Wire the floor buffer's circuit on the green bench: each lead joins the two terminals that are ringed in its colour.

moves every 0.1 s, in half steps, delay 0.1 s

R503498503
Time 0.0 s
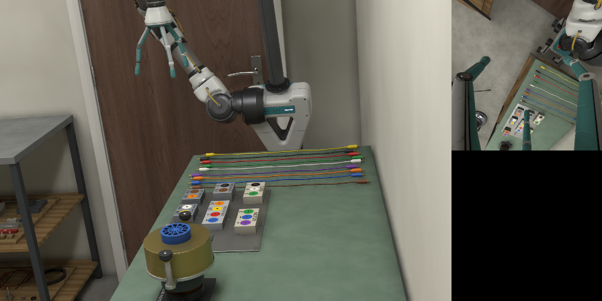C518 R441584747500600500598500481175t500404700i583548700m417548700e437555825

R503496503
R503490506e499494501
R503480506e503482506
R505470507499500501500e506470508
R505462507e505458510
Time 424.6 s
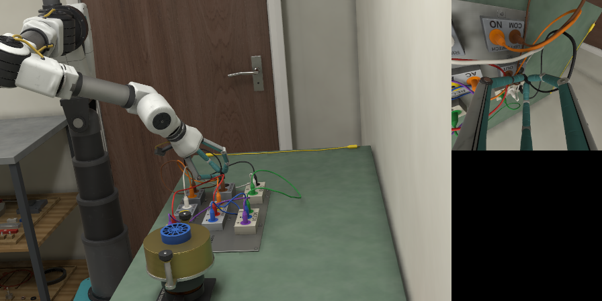C518 R480641652546575549543434562010t500486699i509504698m490504699e369541595

R502514504e507510501
R503510506e506512503
R503506506
R502504504
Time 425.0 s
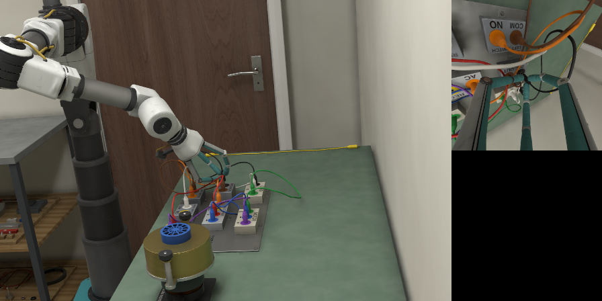C518 R480643652546574550543433561010t500486699i509504698m490504699e371542595

R499506504
R499508504
hold
R497506503
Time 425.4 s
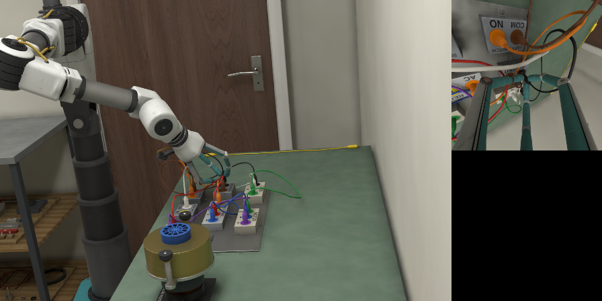C518 R481644652546574550543433561011t500486699i509504698m490505699e371543595

hold
hold
hold
R499502507
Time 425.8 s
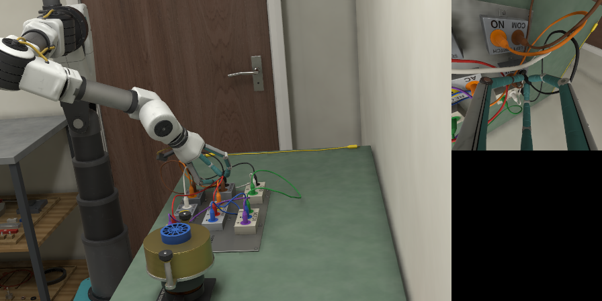C518 R481645652546574550542433561011t500486699i509506698m490506699e371543595

R500502508500498500500
R502502504500496500500
R503502500500492500500
R499502499
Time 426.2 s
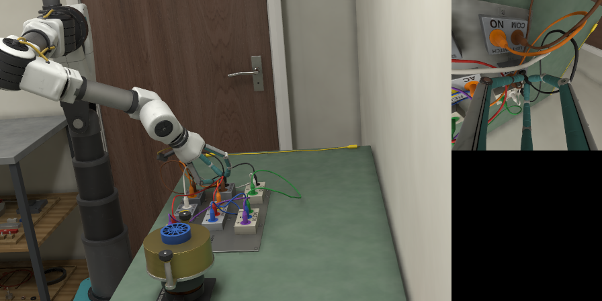C518 R481645652546574550542433561012t500486699i509506698m490506699e372543595

R496502499
R493502502
R490502505499502501500
R492504509499512501500
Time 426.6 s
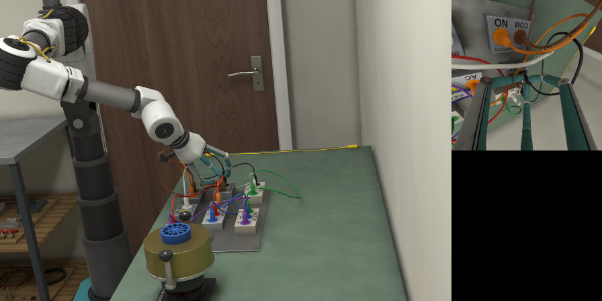C518 R481645651544574551540433562012t500486699i509506698m489506699e372543595

R493506510499522501500
R495506512500532500500
R495504512500534500500
R496504507500520500500
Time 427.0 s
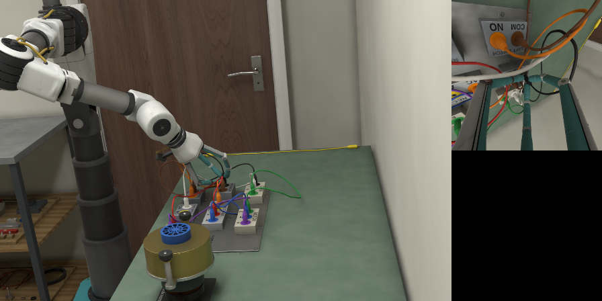C518 R481645652549574546546433558012t500486699i509506698m489507699e370543595

R499504504500498500500
R500504500500478500500
R501504501500470500500
R500504503501470501500
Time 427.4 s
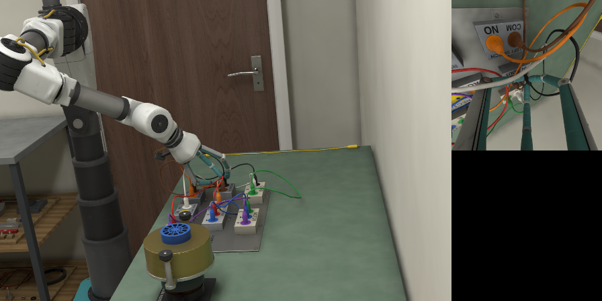C518 R481646651551574544549433556012t500486699i508507698m489507699e370543595

R500504506501480501500
R499502507
R498500509500500500500
R496498507500504500500
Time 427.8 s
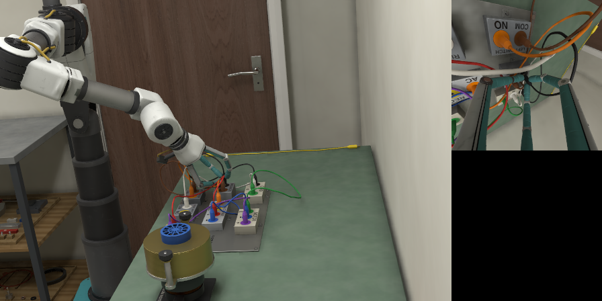C518 R481646652545574551541433561012t500486699i508507698m489507699e373543595

hold
hold
hold
hold
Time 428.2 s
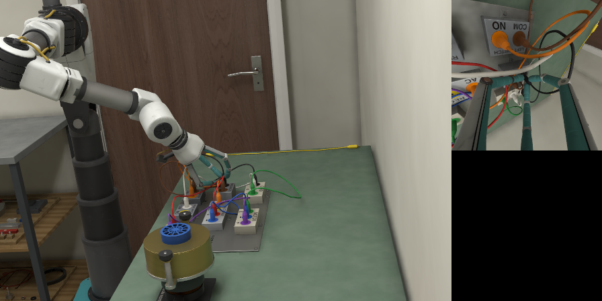C518 R481646652546573550542432561012t500486699i509506698m489507699e372543595

R500496508486500515500t500502499i500499500m503498499
R503490511473502527500t500507498i494496498m508495497
R509486517458502540500t500511496i488492495m514491494
R515484519449504546500t500511496i485491494m517490493
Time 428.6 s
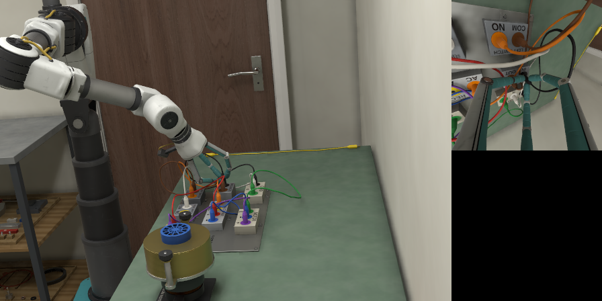C518 R480646652539581544548442566009t500491698i510505698m489506699e374543595

R519482520445504550500t500494503i502503502m499502502e634508514
R522482520443504550500t500491504m498504502e655504526
R521484519448502545500t500490504i503505503m498505502
R516486518458500537500t500497500i501504501
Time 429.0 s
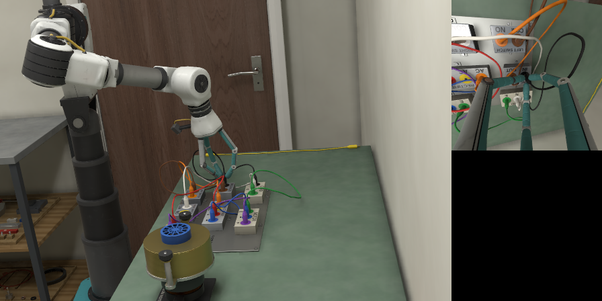C518 R482645653514598516560479577013t500487700i512506700m488506700e393544597

R510488512473500524500i500502500m500501500
Ri499499499m500499499
Rt500501500
hold
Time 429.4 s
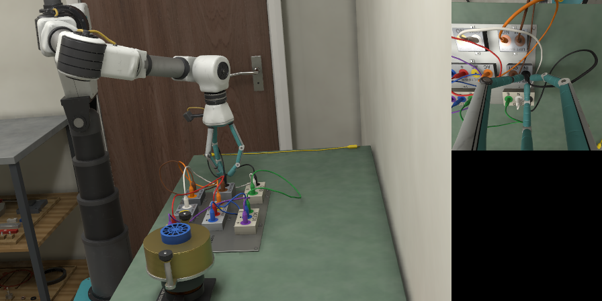C518 R483643654500600500562500579015t500486699i512508700m488507700e411544602

hold
hold
hold
hold
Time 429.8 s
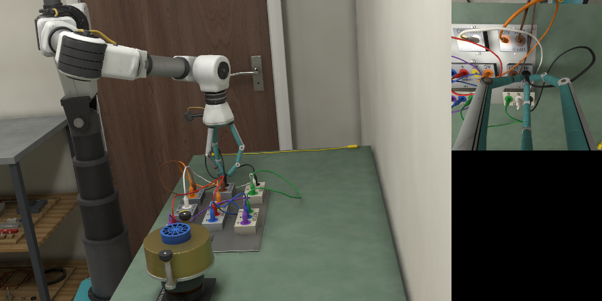C518 R483643654500600500562500579014t500487700i512507700m488507699e411544602

hold
Rt500502500i498498500m501499500
Rt500505500i495497500m504498500
Rt500505500
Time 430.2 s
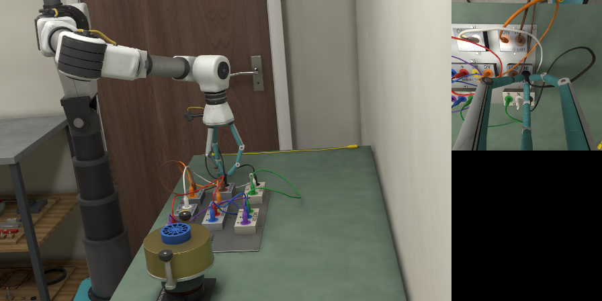C518 R483643654500600500562500579012t500488700i511506700m489507699e411544602

Rt500505500i499500500m504498500
Rt500500499m504497500
Rt500503499i496497498m502498499
Rt500508497i489493496m508495496
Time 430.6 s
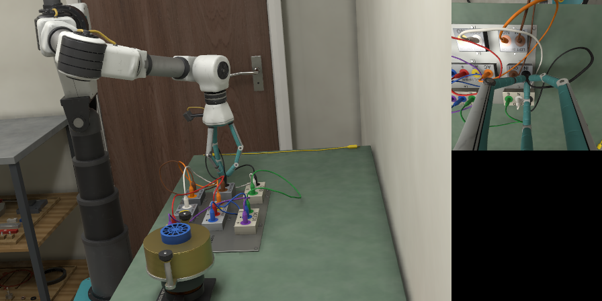C518 R483643654500600500562500579007t500490700i510506700m492505700e411544602

Rt500512496i485491494m512493494
hold
R497500503
hold
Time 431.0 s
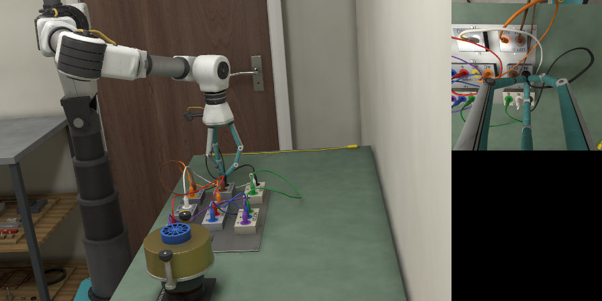C518 R483643654500600500562500579004t500492699i508505700m493504699e411544602

hold
R496504499t500511496i484491493m513492494
R493506496t500512496i483490493m514491494
R493510496t500514495i481488492m516490493
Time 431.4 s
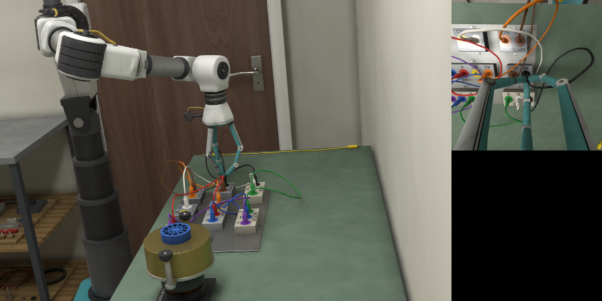C518 R483644654500600500562500579004t500493699i508505699m493504699e411544602

R491516498
R493520499t500513495
R493522499
R493522499
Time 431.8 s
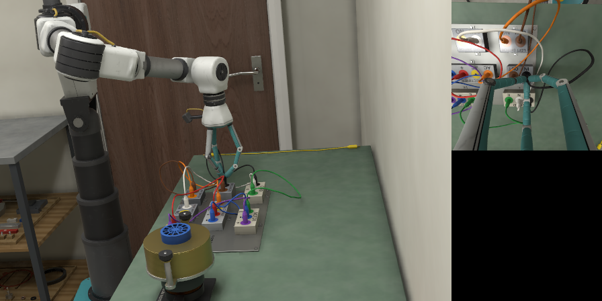C518 R482644654501600500562499579004t500493698i508506699m493504699e410545602

R494518500
hold
hold
R493508502i483489492m515492493
R493502502t500506497i490493495m509496496
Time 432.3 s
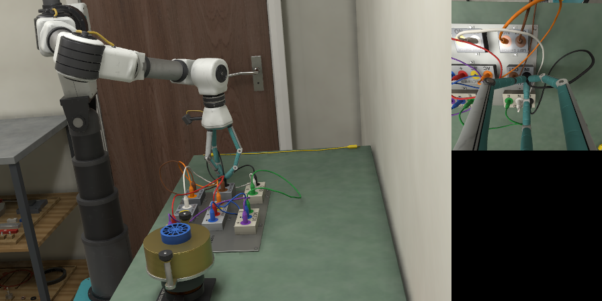C518 R482645654501600500562499579004t500492699i508505699m493504698e410545602

R493500502t500496500i501500499m498501500
R493496502t500491501i507503500m493504501
R494478500t500490502i508503501m492505502
R496452502t500493501i507503501m493505501
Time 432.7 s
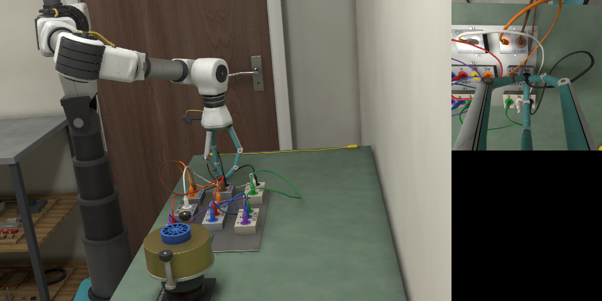C518 R481645654500600500562500579014t500486699i511507699m488506699e410545602

R499410501t500498500i503501500m497502500
R499376507499502501500i500501500m500501500
R498354520494506503500t500501500i499500500m501499500
R499354540490512507500
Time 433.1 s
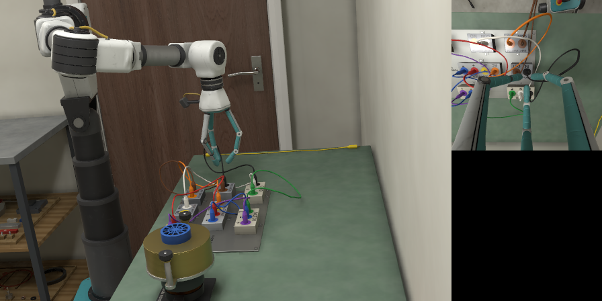C518 R481630654500600500562500578023t500482699i515509699m484509699e408542601

R499390578485520513500e578454536
R502434610482526519500e617458559
R503480633480532522500e641468581
R504510640477534525500e648482602
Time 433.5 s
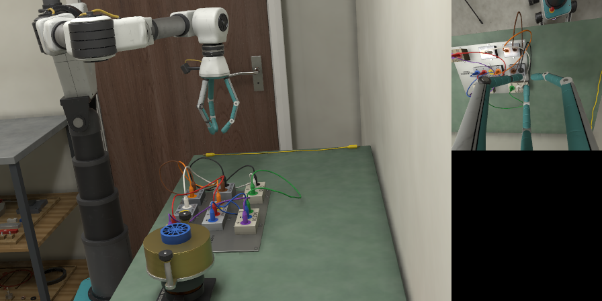C518 R481613666493599492571511570022t500483700i515509699m485508699e418535606

R501528640478536526500
R501536637479538529500
R503534633480540531500
R502536630481540532500
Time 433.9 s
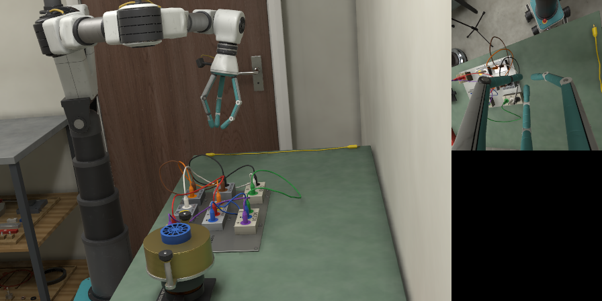C518 R481618688474595483580531551022t500483700i515509699m485508699e443533624

R501538629486540533500
R502538627487540534500e575534629
R502538627489540533500
R502540627491540533500
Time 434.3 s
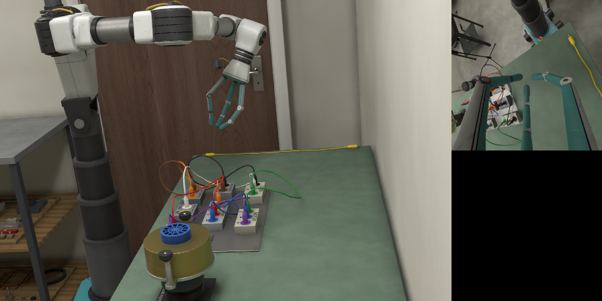C518 R480624710452586483581551528022t500483700i515509699m485508699e460538647

R501550626493538531500
R501558623496538531500
R500572615497534530500
R500582600498530526500
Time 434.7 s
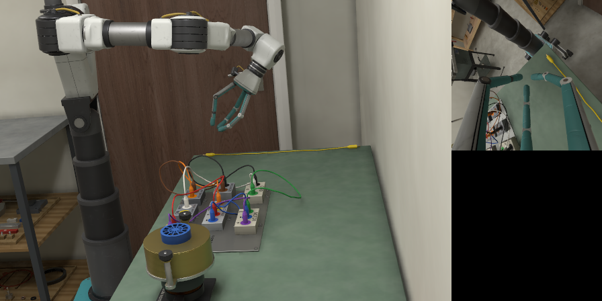C518 R479632731433574493574567508022t500483700i515509699m485508699e468548669

R499586581499524521500
R498580561501518514500e492566591
R496562543500512508500
R497544527
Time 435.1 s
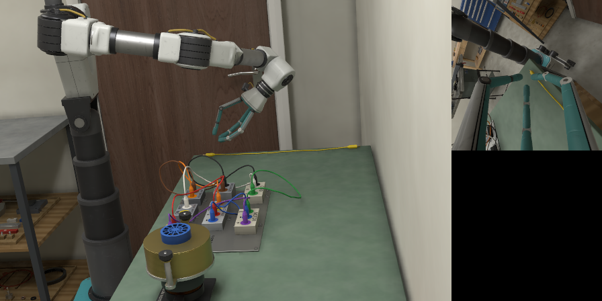C518 R479645745424565502565576498022t500483700i515509699m485508699e468562688

R496524516
hold
R497502503
hold
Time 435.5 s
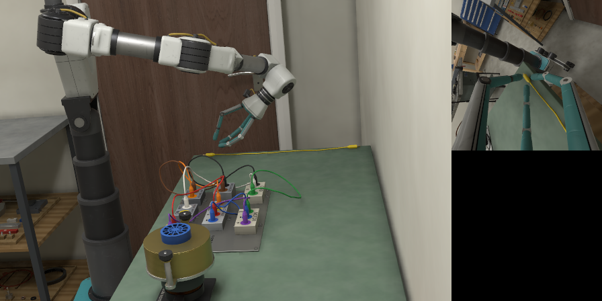C518 R479650748423564503564577497022t500483700i515509699m485508699e467566693

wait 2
R484506496
R471518490500502500500
R458530483
R458538480
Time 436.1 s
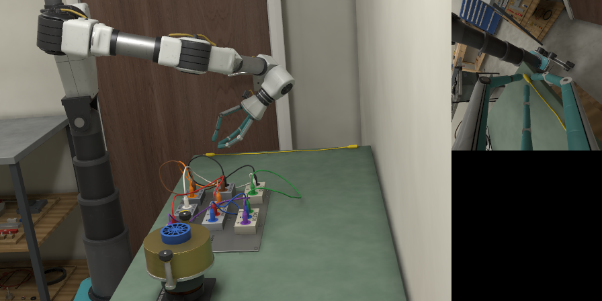C518 R477651747424564503564576497022t500483700i515509699m485508699e467566691

R468536487500502500500
R481530494
R492518500
R496508502
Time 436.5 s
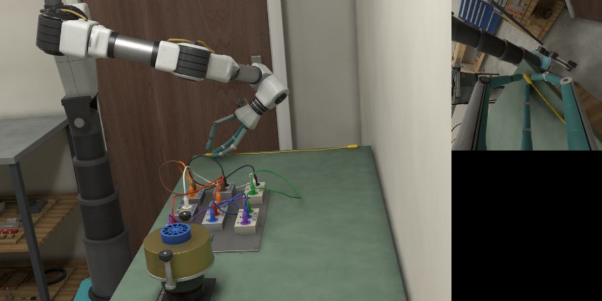C518 R472657744423564504564577496022t500483700i515509699m485508699e466569685

hold
Ri501504501m500504501
Rm500505501
Ri501505502
Rt500502500i484495495m516495495
hold
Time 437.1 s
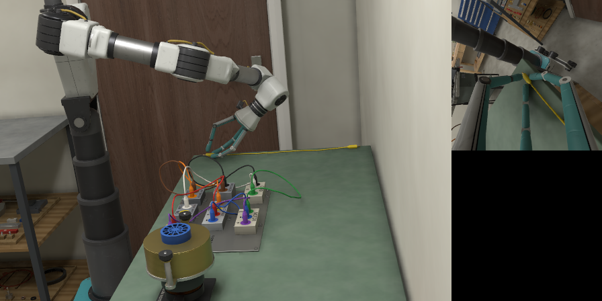C518 R472658744424564505564577496019t500483700i514505698m485505699e466570686

Ri489496497m511496497
Ri491500498m510499498
hold
hold
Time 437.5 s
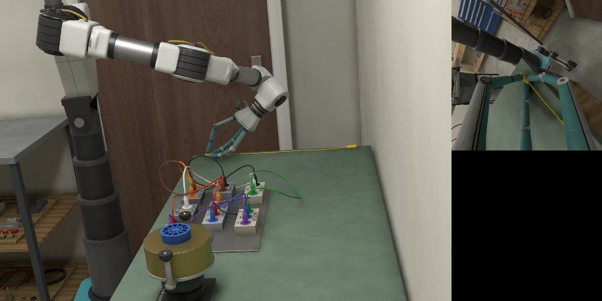C518 R471658744423564504564577496010t500485700i509503698m491503698e465570686

hold
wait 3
R499490501
R499482501
R499472501
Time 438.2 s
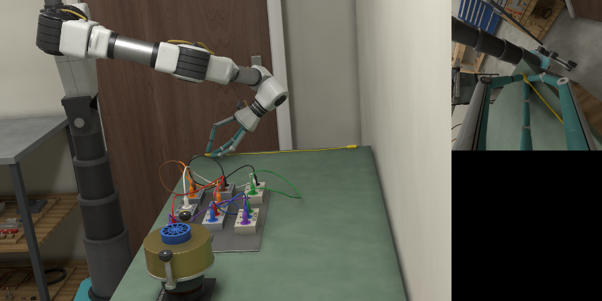C518 R471658744423564504564577496011t500485700i509504698m491504698e466570686

R496468502
R497468503e505478491
R497474503
R499482501
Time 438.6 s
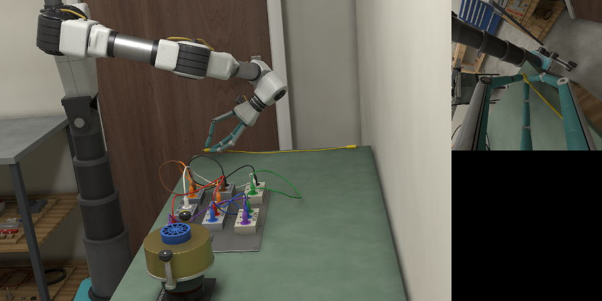C518 R471653744424564504564576496011t500485700i509504698m491504698e466567683

hold
hold
hold
hold
R498474496
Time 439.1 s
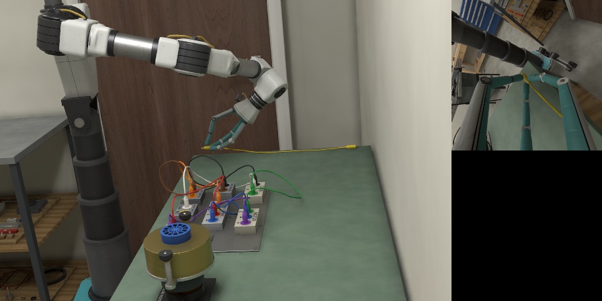C518 R471652744424564504564577496011t500485700i509504698m491504698e467566683

R497446486500498500500
R499406466500494500500
R498382441500490500500e503430432
R498386405500486500500e497428415
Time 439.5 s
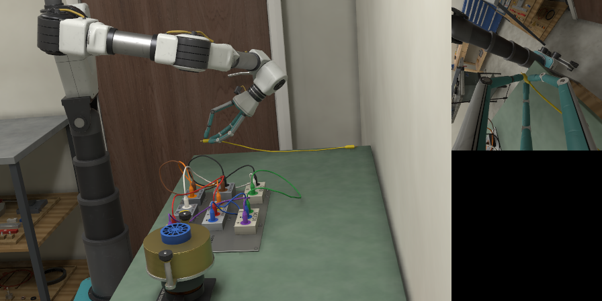C518 R471642741424564503564576497011t500485700i509504698m491504698e467562679

R496410374499484499500e486436403
R494444353500482489500e474448386
R492470346499480477500e459452373
R490484349500480465500e443452361
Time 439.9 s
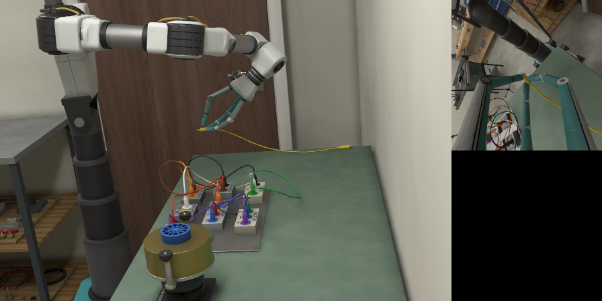C518 R472628719426567496567574503011t500485700i509504698m491504698e465550662

R487488355502480456500e425450352
R487490360505480447500
R486490365506480443500
R485492369507482439500
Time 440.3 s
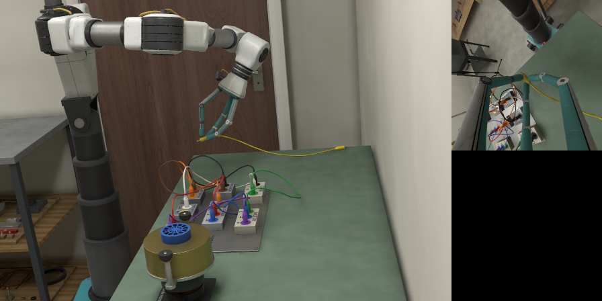C518 R472628694447584490583554513011t500485700i509504698m491504698e454542637

R482492372509482437500
R482494372510482439500
R481494373512482437500
R482496372514484437500
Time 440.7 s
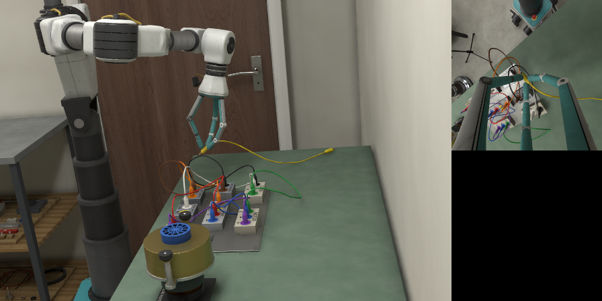C518 R472628671481598492595520525011t500485700i509504698m491504698e429539612

R482496372514486437500
R482496369514488437500
R483498368514490437500
R485500363516492438500
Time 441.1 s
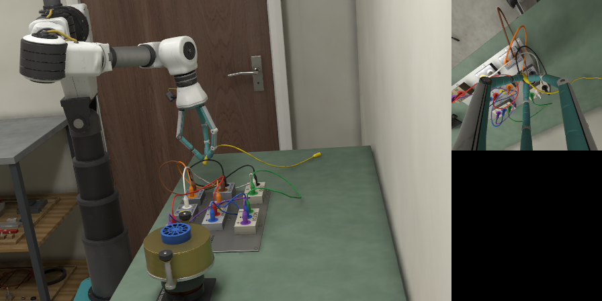C518 R472628650518598502593483532011t500485700i509504698m491504698e391542596

R484502361516494441500
R486514362515496446500
R488530372512498449500
R492556408510498460500
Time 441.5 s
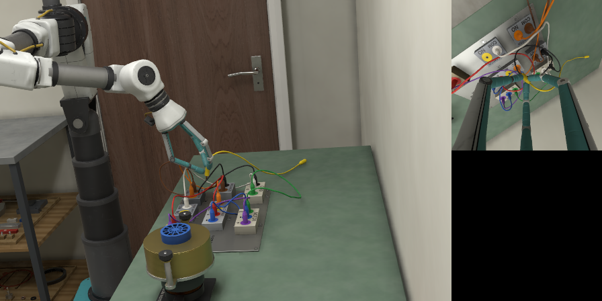C518 R472629627548587512581451532011t500485700i509504698m491504698e354540597

R497574451507500469500
R502572486
R507558501502500491500
R506532505e504538501
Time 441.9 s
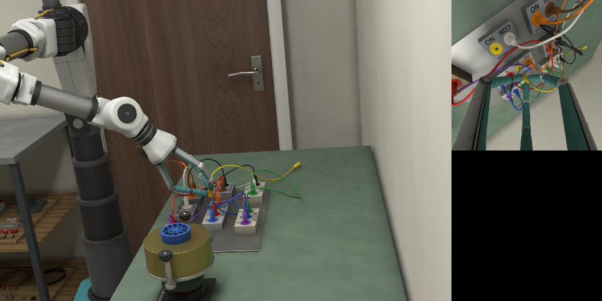C518 R472640618562577515571437530011t500485700i509504698m491504698e346541599

Re499528501
hold
R497500503500500500500
hold
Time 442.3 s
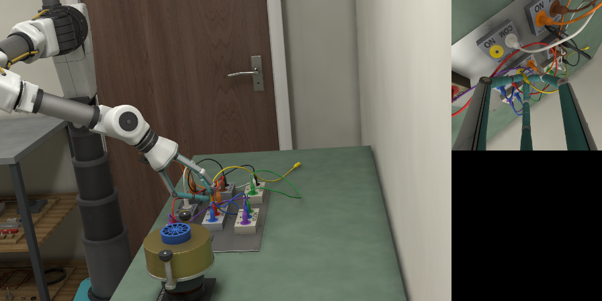C518 R473643618563576516571436530011t500485700i509504698m491504698e346545599

hold
hold
hold
hold
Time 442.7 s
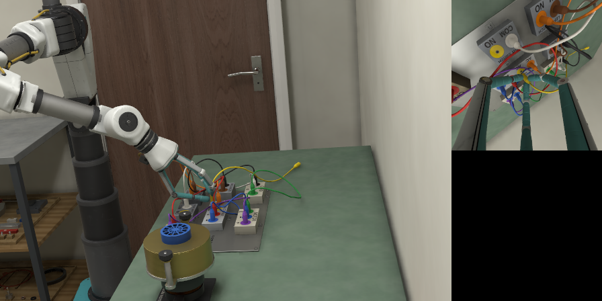C518 R473643618563576516571436530011t500485700i509504698m491504698e346546599

R502498504
R502500504
hold
hold
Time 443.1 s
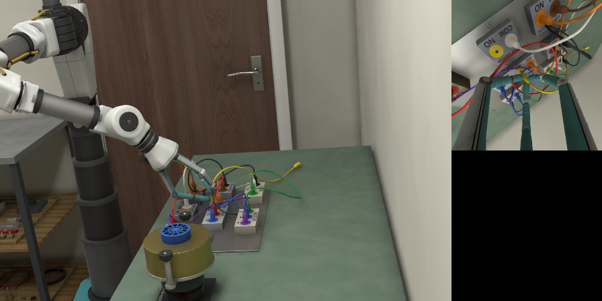C518 R473643618563576516571436530011t500485700i509504698m491504698e346546599

hold
hold
hold
hold
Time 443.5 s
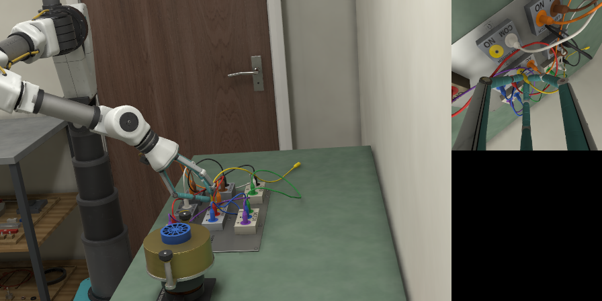C518 R473643618563576516571436530011t500485700i509504698m491504698e346546599

hold
R500502503501500499500
R500506503504500498500
R499508501
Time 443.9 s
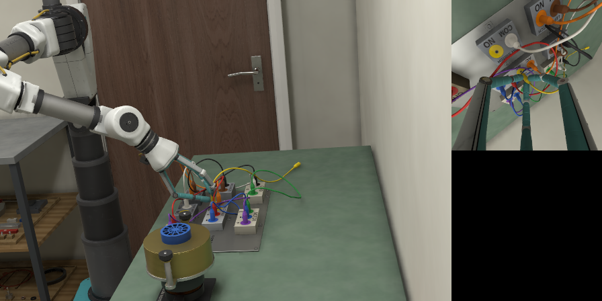C518 R474643618563576516570436530011t500485700i509504698m491504698e346546599

R500510503504500498500
R509506502503500500500
R517504502
R526500502
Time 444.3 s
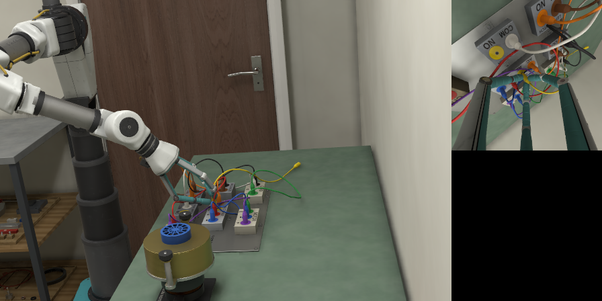C518 R474645618563575518570434528011t500485700i509504698m491504698e347546599

R527498503
R527496503
R527498503e539488490
R526498502e534492493
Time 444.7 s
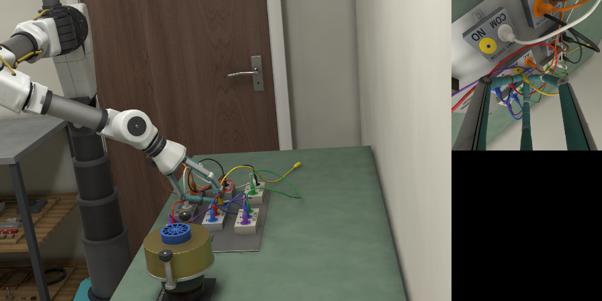C518 R479645618563575518570435528010t500485700i509504698m491504698e352545598

R521498503e531492493
R504492504e507496498
R485490505
R470488505
